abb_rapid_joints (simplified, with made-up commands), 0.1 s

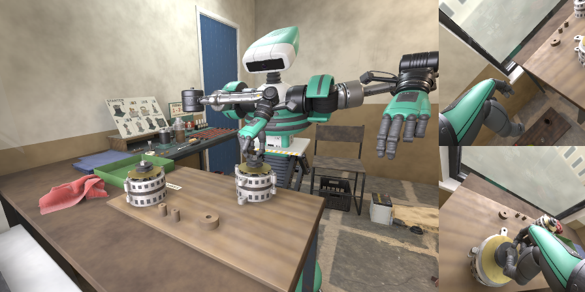R joints 102 10 -88 112 62 -109 119, 401 65 146, -2 2 -100, 93 -37 -2, 9, tips 18 30 107, 18 62 108, 7 44 65, -10 42 58, -22 41 53. L joints 75 113 -55 122 104 -59 0, 400 418 220, 1 0 -100, -98 22 -1, 68, tips 15 -5 124, 24 -88 125, 6 -88 125, -10 -40 66, -21 -39 59. Torso joints 224. Base. Camera 1018 360 371, -79 -56 -25, -57 82 -5
T_ROB_R: MoveAbsJ [101.5,9.6,-88.4,112.2,62.5,-109.5,118.8], v10, fine, tool0;
T_ROB_R: g_MoveTo 8.8;
T_ROB_R: Set_thumb [18.1,29.5,106.6];
T_ROB_R: Set_index [17.9,62.4,108.4];
T_ROB_R: Set_middle [6.5,44.2,65.4];
T_ROB_R: Set_ring [-9.9,42.3,58.3];
T_ROB_R: Set_little [-21.7,41.1,52.9];
T_ROB_L: MoveAbsJ [74.7,113.0,-54.8,122.2,104.4,-58.5,0.1], v10, fine, tool0;
T_ROB_L: g_MoveTo 67.6;
T_ROB_L: Set_thumb [15.2,-5.4,124.3];
T_ROB_L: Set_index [24.0,-87.8,125.3];
T_ROB_L: Set_middle [5.8,-88.1,125.2];
T_ROB_L: Set_ring [-9.7,-40.2,65.7];
T_ROB_L: Set_little [-21.3,-39.3,59.2];
Set_torso [223.9];
Set_base [0.0,0.0,0.0];

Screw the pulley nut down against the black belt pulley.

T_ROB_R: MoveAbsJ [101.5,9.7,-88.4,112.3,62.4,-109.5,118.8], v10, fine, tool0;
T_ROB_R: g_MoveTo 11.8;
T_ROB_R: Set_thumb [18.1,27.3,106.4];
T_ROB_R: Set_index [18.0,65.5,108.5];
T_ROB_R: Set_middle [6.5,44.2,64.2];
T_ROB_R: Set_ring [-9.9,42.3,57.1];
T_ROB_R: Set_little [-21.9,41.1,51.9];
T_ROB_L: g_MoveTo 67.9;
T_ROB_L: Set_thumb [15.3,-4.7,124.3];
T_ROB_L: Set_index [23.2,-88.4,125.2];
T_ROB_L: Set_middle [5.8,-87.8,125.2];
T_ROB_L: Set_ring [-9.7,-40.2,65.9];
T_ROB_L: Set_little [-21.3,-39.5,59.3];
